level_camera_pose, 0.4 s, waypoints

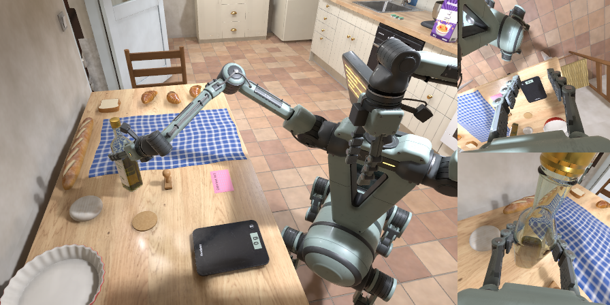R -374 622 806, -71 50 50, 57 0 82, 60. L 288 421 491, 0 100 0, 4 0 -100, 60. Camera 1579, 0 61 79, 100 0 0
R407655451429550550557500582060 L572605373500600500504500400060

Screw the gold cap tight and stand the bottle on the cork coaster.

R412638443420550533538500593040 L573605373501600500556500417060
